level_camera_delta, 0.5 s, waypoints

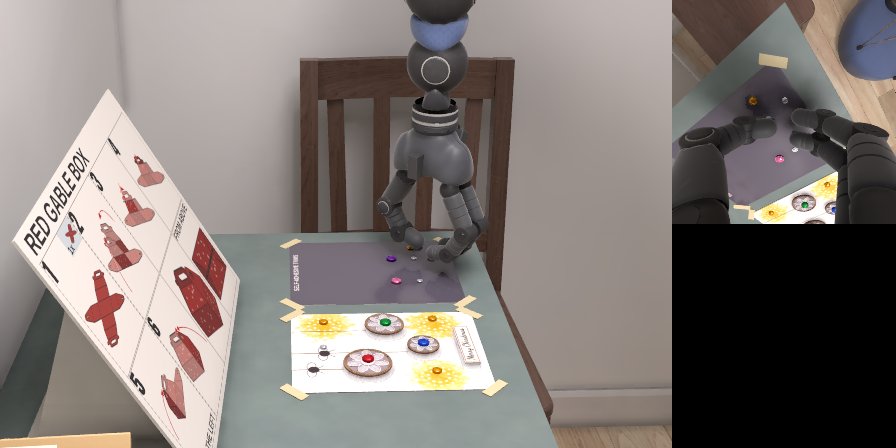R 132 606 1228, 0 100 0, 80 0 -60, 15, tips 0 -20 158, 15 18 160, -15 18 160. Base. Camera 1426, 0 42 91, 100 -1 0

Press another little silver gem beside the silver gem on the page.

R511509515500500500499t500500500i500500500m500500500 B500500500
